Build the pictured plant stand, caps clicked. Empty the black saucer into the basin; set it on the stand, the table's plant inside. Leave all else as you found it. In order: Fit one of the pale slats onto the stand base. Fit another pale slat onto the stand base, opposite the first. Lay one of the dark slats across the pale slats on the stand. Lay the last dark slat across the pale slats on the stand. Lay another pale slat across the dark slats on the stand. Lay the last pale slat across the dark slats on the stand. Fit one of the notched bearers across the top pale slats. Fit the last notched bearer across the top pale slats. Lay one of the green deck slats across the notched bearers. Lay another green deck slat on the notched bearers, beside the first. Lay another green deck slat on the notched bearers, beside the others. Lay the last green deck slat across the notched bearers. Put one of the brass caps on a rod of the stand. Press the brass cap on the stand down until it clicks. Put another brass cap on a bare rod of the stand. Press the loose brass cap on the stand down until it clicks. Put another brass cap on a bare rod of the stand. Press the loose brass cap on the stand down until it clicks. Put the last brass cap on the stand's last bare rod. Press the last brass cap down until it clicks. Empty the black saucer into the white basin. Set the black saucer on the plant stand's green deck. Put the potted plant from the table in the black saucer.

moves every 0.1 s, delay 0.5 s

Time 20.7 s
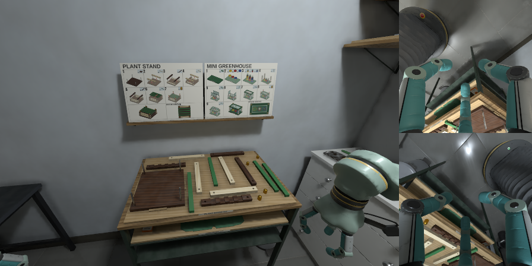C525 R586611310500600500410500457050t500467646i529516647m471516646e639560265 L389611281500600500401500515049t500533647i528483646m472484647e352557221 E491526

B558526511
B557525511
B554524510
B549521509
B542519508
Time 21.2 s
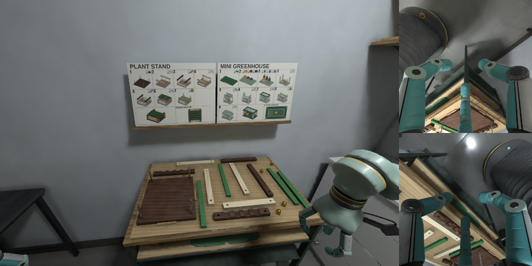C525 R586611310500600500410500457050t500467646i529516647m471516646e639560264 L388612281500600500401500515049t500533647i528483646m472484647e352557220 E491526

B534515506
B524511505
B513505503
hold
hold
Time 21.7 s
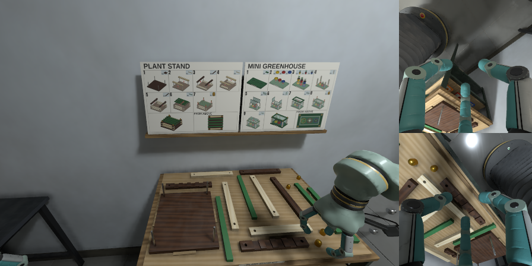C526 R587611309500600500410500457050t500467646i529516647m471516646e640560263 L389612280501600500401501515049t500533647i528483646m472484647e353557219 E491526

hold
hold
hold
hold
hold
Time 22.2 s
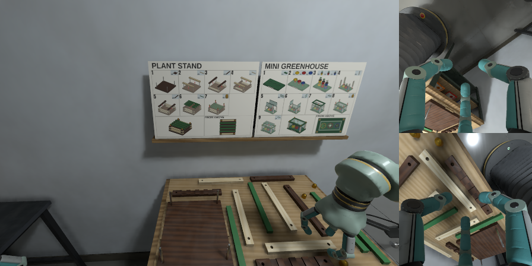C526 R587611309500600500410500457050t500467646i529516647m471516646e641559261 L389612279501600500401501515049t500533647i528483646m472484647e354557218 E491526

hold
hold
hold
hold
hold
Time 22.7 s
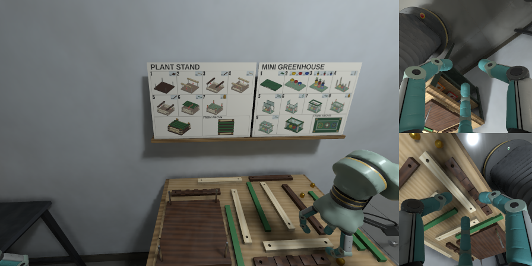C525 R587611310500600500410500457050t500467646i529516647m471516646e639560264 L389612280500600500401500515049t500533647i528483646m472484647e353557220 E491526

E498502
E482515
E453537
E423560
E406573
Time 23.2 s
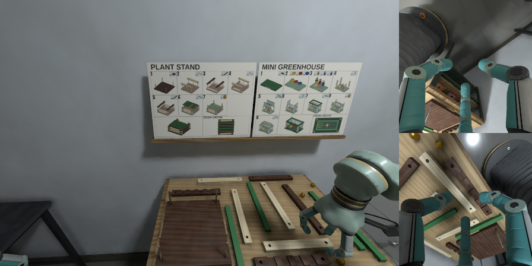C525 R587611310500600500410500457050t500467646i529516647m471516646e639560264 L389612280500600500401500515049t500533647i528483646m472484647e353557220 E491526

E413567
E440546
hold
hold
hold
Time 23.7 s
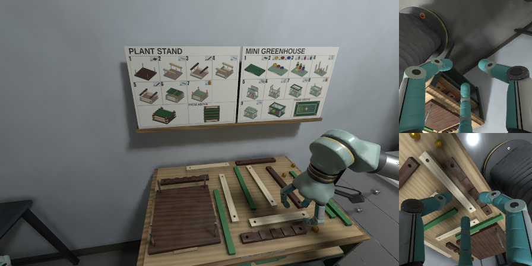C532 R574609322500600500417500445050t500467646i529516647m471516646e633557284 L382609265500600500400500501049t500533647i528483646m472484647e355555200 E483532

hold
hold
hold
R493502501500502500500
R484506505500504500500
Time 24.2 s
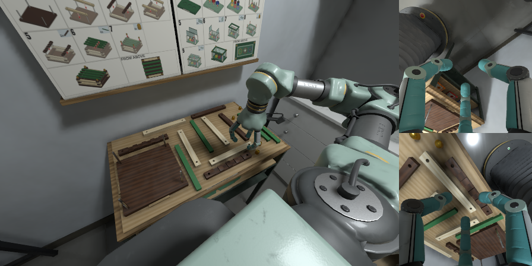C545 R542604343500600500437500422050t500467646i529516647m471516646e609552324 L376604230500600500404500470049t500533647i528483646m472484647e370550160 E466546

R469512510500506500500
R458516514500509500500
R449519516500510500500
R446520517500512500500
R445521517500512500500
R445521517501512500500
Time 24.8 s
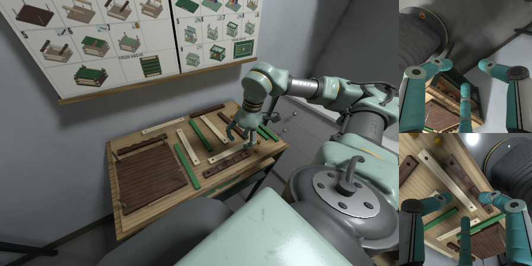C545 R538605344500600500436500424050t500467646i529516647m471516646e607553327 L376604230500600500405500470049t500533647i528483646m472484647e370550160 E466546

R445521518501512501500
R444521518501512501500
R444521518500512501500
R445522518500512500500
R447521517500511500500
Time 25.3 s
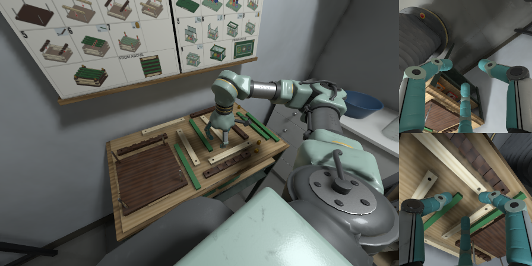C545 R517613351501600499425500434050t500467646i529516647m471516646e589559341 L377604230500600500405500470049t500533647i528483646m472484647e371549160 E466546

R451520516501510500500
R464519511501508501500
R479518507
R493513503
R499506501
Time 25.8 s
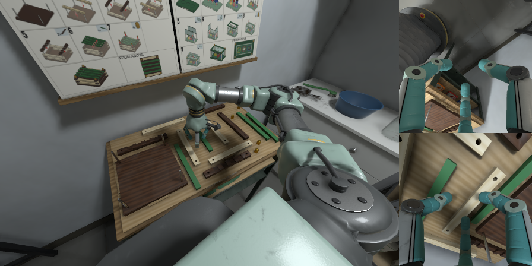C545 R494623359501600499414500448050t500467646i529516647m471516646e566567351 L377604230500600500405500470049t500533647i528483646m472484647e371550159 E466546

hold
hold
R501499499500500500500
hold
R501503499
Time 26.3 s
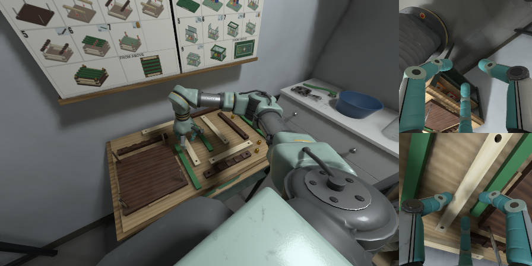C545 R482631363500600500410500456050t500467646i529516647m471516646e552573352 L377604230500600500405500470049t500533647i528483646m472484647e371550159 E466546

R501512500
R502519500
R502523500
R502519500
hold
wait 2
